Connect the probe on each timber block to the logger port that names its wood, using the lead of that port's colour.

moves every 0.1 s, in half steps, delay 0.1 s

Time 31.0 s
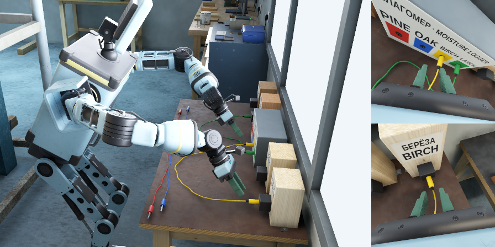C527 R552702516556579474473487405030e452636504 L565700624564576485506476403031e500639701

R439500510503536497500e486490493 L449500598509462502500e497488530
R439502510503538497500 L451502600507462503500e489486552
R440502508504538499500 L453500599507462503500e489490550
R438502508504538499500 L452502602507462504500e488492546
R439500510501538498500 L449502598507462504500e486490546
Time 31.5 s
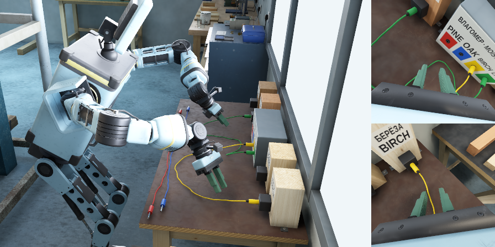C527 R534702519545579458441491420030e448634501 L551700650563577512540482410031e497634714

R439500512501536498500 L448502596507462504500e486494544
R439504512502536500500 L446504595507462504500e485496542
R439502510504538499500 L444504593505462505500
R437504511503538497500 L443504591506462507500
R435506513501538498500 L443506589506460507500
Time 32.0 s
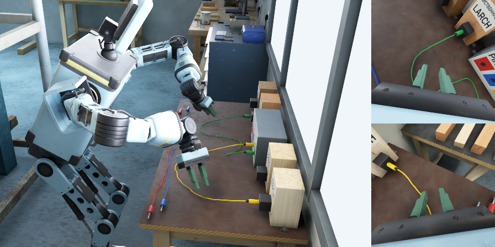C527 R517702522530579446416494445030e447634501 L536701677552577537569488429031e493633728

R435508513501538498500e505500503 L442508587506460507500e480502546
R439508512501536498500 L444508585504462507500e475502545
R439508512500536498500 L444508585504462507500e472508548
R437510513500538498500 L442512585504462507500e469512550
R440510514501536498500 L443512581502464508500e463512554
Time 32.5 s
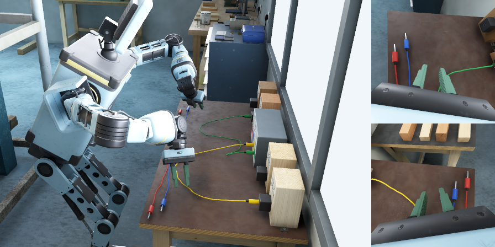C527 R499703525511579439402497478030e448635501 L521703701530578555591494458031e486634741

R440512514501536498500 L446510578501464506500e459510555
R449510512500532498500 L454508566501470506500
R465508508500522498500 L468508547501478504500
R481504505500512500500 L481506525500488502500
R490502500500506500500 L492502510500494502500
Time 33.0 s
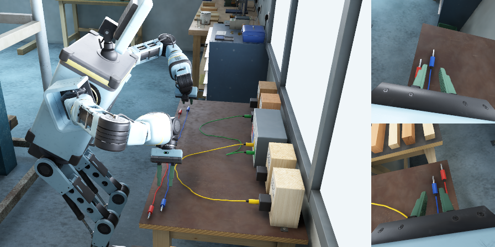C527 R485706528495579438400500507030e448638501 L507705719509579561599499486031e476637754

L499500502
hold
hold
R503510495 L503510505
R505522487 L507522513
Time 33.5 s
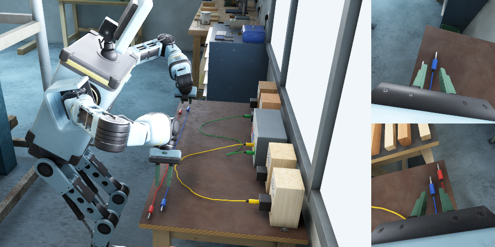C527 R483706528494579438401500510030e448638500 L506706721507579561599500489031e475638755

R508536480 L509534521
R507544476 L509542522502502500500
R503540479 L506540519
R501534485 L504532516
R500524490 L503526512
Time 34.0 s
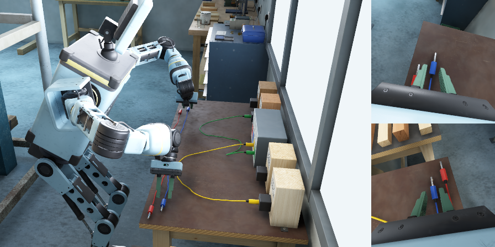C527 R485716523494578438401500510030e447642499 L508716726507578562599500488031e474642756

R498520492 L500520508
R499512496 L499512504
hold
hold
R500500500502500500470 L500500498500500500470
hold
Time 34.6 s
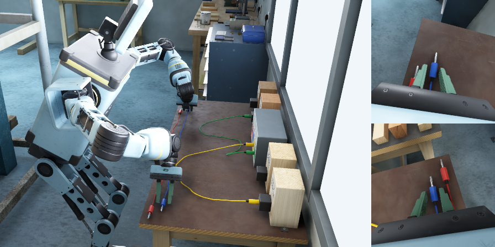C527 R485720522494579438401500510030e446644499 L509719728507578562599500488031e474644757

hold
hold
R500498500 L502496501
R502486500500498500500 L504484501500502500500e498488500
R508474500500494498500 L508472498500506500500e497478503
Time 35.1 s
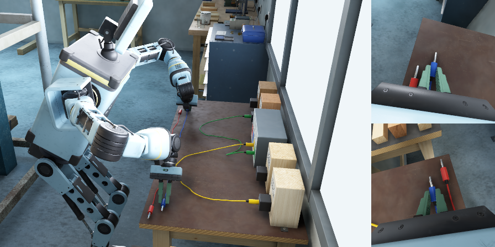C527 R485720522494579439401500510014e446644499 L509719728507578562599500488015e474644757

R524464505497484497500e500480500 L520460497500516502500
R538458512497474495500e508474506 L534454498500526502500
R555460534499468494500 L551460500500532502500
R568470556501466494500 L561472504501534504500
R574478571500468492500 L563480506500532502500
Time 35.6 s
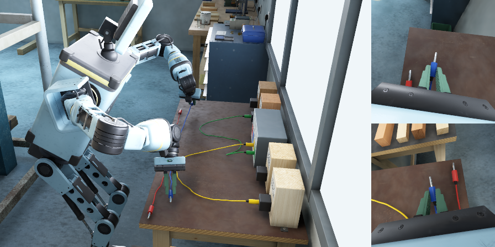C527 R493710525508578438400504492014e448639500 L516709727517578560595502470015e472638758

R574484579500470492500 L561486504500530502500
R571488584501472494500e559490552 L561488504502528501500
R569490587501472494500e556486555 L559490505502528500500
R567492587503472493500e550490554 L555492506500528500500
R564492588503472495500e546496555 L555494506500528502500
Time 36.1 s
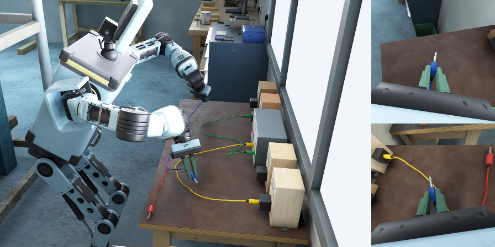C527 R513706547530577444407510464014e463636514 L533705729532578554583505444015e472636757

R562494590503472495500e544502557 L553496506500528502500
R563496592503470493500e540502556 L551496507502528501500e499496502
R559496593504468493500e533500554 L549496507502530501500e498496500
R555496594505468495500e528504551 L548498505500532500500e494500501
R552502599505468495500e529508553 L541502507500532500500e490502511
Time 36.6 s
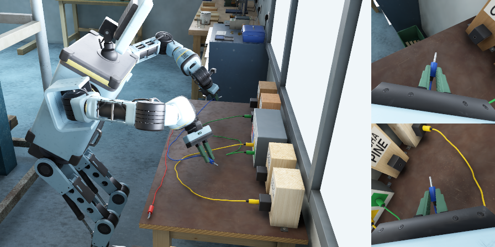C527 R530704572548577457421516440014e475635529 L548703731544578545564507424015e472635757

R548500602507468494500e524504552 L534500506502532501500
R546498602507468494500e522506552 L530500507502532501500
R544500601505468495500e520510553 L528500506502532500500
R542502603505468497500e519514555 L527502508502532500500
R542498603507466496500e517512554 L528500508502532500500e491510512
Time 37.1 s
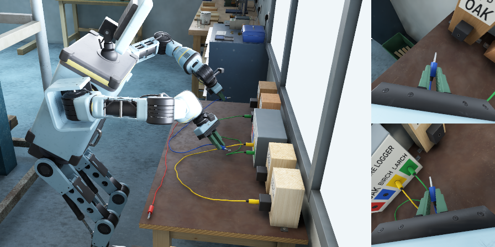C527 R543705600561576478444522420014e482638545 L558704733555578531538510408015e469636760

R542502601507466496500e514516552 L530504505502532501500e491516512
R543504597507464496500e511518549 L532504505502534501500e495514505
R542502585508464498500e507516537 L540502505502534501500
R540504567508466498500e504518528 L546504502502534500500
R542512540508472498500e501520512 L549512497502528500500
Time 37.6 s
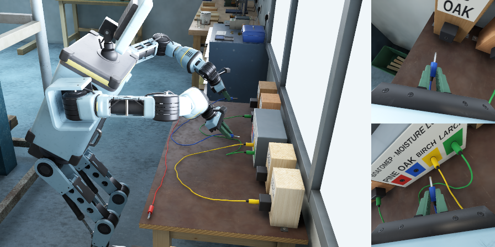C527 R555705627566575504473529408014e486642559 L567704735561578515508512401015e468638761

R542518515506478501500 L548518495502522500500
R537520500504486501500 L539520493502514500500
R530516495502492500500 L530514495502508500500
R516508496502496500500 L516508496500504500500
hold
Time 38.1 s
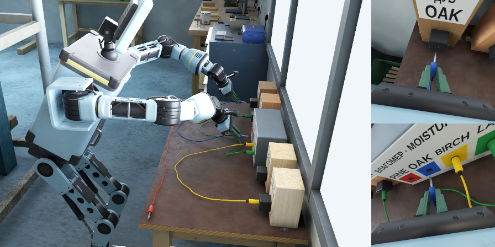C527 R566709633564574519490533406014e486648562 L578708733563578505489514402015e475640755

hold
hold
hold
hold
L499500502
hold
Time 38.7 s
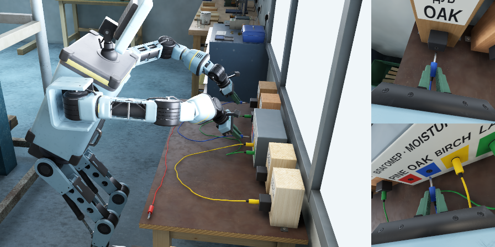C527 R566710633564574520490534406014e486648562 L579709733563578504489514402015e475641755

hold
hold
R504500499 L502500500
R508502498 L506500499
R510502500 L508500498
R510502500 L508500498
